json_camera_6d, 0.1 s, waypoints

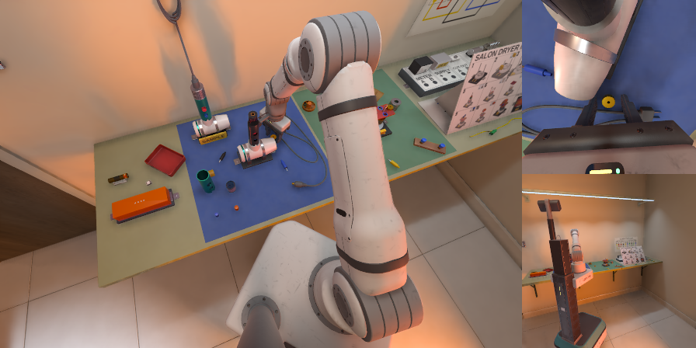R 49 -152 886, 0 45 89, -73 -61 31, 43. Base. Head 28 63. Camera 739, 0 -45 -89
{"arm": {"position": [0.049, -0.152, 0.886], "rotation": [-0.684, 0.650, -0.331, -0.729, -0.610, 0.309], "gripper": 0.043}, "base": [0.000, 0.000, 0.000], "head": [0.484, 1.099]}

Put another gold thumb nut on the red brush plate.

{"arm": {"position": [0.049, -0.152, 0.885], "rotation": [-0.685, 0.647, -0.334, -0.729, -0.609, 0.313], "gripper": 0.003}, "base": [0.000, 0.000, 0.000], "head": [0.488, 1.099]}
